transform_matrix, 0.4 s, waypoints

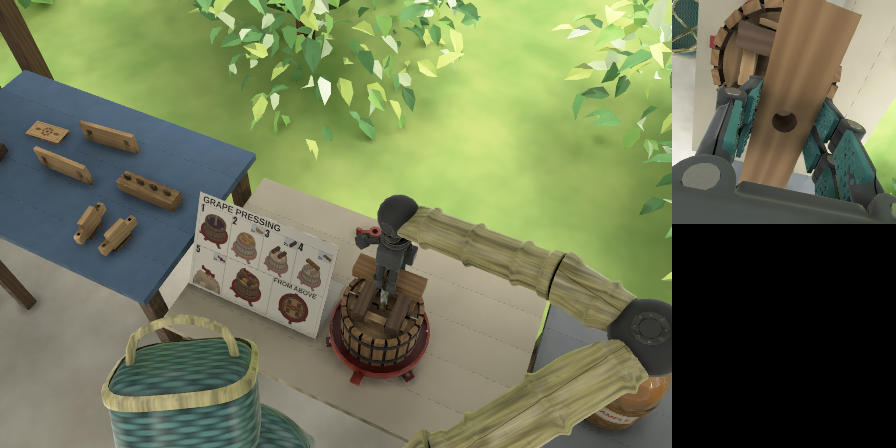R 583 -226 1072, 1 0 -100, 95 -30 1, 48. Base. Camera -108 -192 2207, 58 8 -81, 14 -99 0
matrix: 0.298 0.955 0.010 0.583 0.955 -0.298 -0.001 -0.226 0.003 0.010 -1.000 1.072; gripper: 0.048
base: 0.000 0.000 0.000

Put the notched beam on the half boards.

matrix: 0.297 0.955 0.001 0.572 0.955 -0.297 0.009 -0.218 0.009 -0.001 -1.000 1.057; gripper: 0.038
